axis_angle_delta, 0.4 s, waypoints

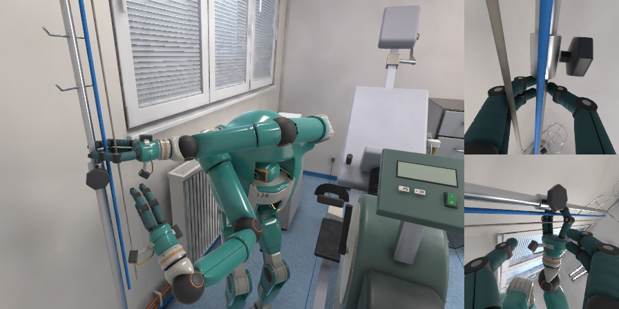R 319 -480 1090, -73 -36 58, 60 7 80, 78, tips 0 -48 145, 12 47 146, -12 47 146. L 260 -565 1204, 19 -97 12, 98 20 -1, 12, tips 0 15 145, 12 -13 146, -12 -14 146. Camera 922 -459 1433, -87 32 -36, 34 94 1

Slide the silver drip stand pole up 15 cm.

right position: 0.0 -0.9 0.9; rotation: 0.82 -0.43 -0.38 4.8; gripper: 7.8; thumb: 0.0 -0.1 0.1; index: 0.0 0.0 0.0; middle: 0.0 0.0 0.0
left position: 0.0 0.1 1.9; rotation: 0.46 0.25 -0.85 0.1; gripper: 0.0; thumb: 0.0 -2.6 -1.4; index: 0.0 1.9 -0.9; middle: 0.0 2.0 -0.9
